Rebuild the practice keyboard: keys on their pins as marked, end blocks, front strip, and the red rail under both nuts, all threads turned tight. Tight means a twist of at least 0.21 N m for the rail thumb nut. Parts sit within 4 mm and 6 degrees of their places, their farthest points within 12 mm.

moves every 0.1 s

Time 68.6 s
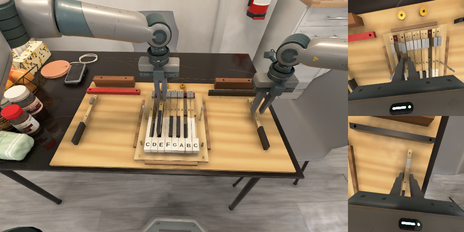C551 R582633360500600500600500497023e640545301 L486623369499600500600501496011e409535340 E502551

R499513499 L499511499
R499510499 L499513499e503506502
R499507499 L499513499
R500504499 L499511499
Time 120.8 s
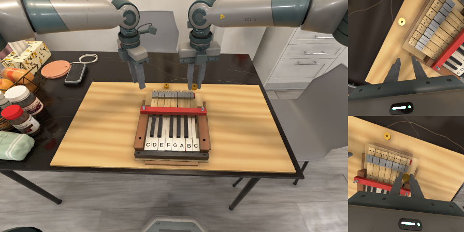C551 R519614375500600501599500514025e592531332 L464619387500600499565500424040e397538336 E502551

R511487462500476499500 L534501524501476500500
R511489462499476499500e520492490 L533502524501477500500
R511491462499477499500 L534503524501477500500
R510494465499479500500 L533505525501477500500
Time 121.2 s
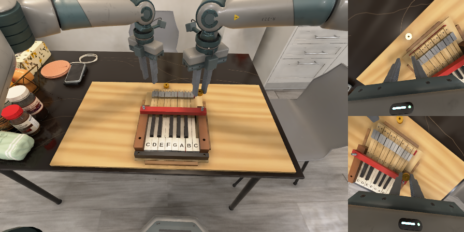C551 R522610362500600501592500540025e599528329 L475620395500600500583500444040e410538341 E502551

R509497469499481500500 L533507524501476500500
R507504477499485500500 L532509523501477500500
R504510484500490500500 L530512522501479499500
R502514490 L524517518501483499500
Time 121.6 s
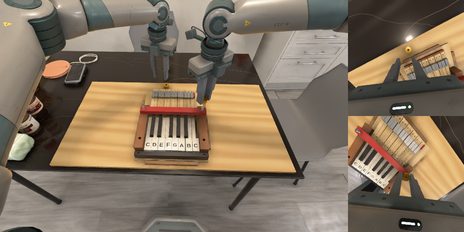C551 R525611354500600500583500556025e604529327 L485623403500600500595500467040e425542344 E502551

R501513495500498500500 L517521512501488500500
R500509497 L510520507501493500500
L504517502
L501510500e508507502
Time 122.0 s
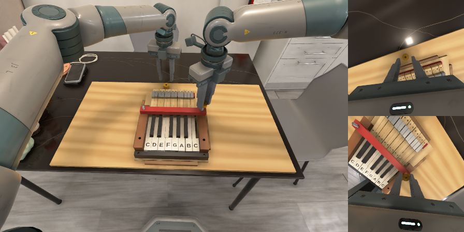C551 R525614353500600500582500558025e604531327 L490629407500600500598500478040e432547345 E502551

hold
hold
hold
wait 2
L499499499
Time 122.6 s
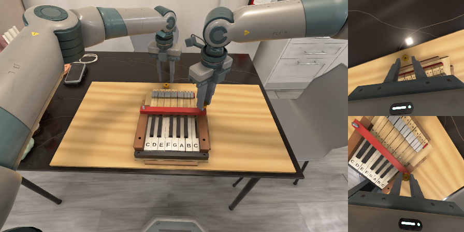C551 R525614353500600500582500558025e604531327 L490631407500600500598500478040e432547345 E502551

R498499500 L498499499
hold
hold
R499499499
hold
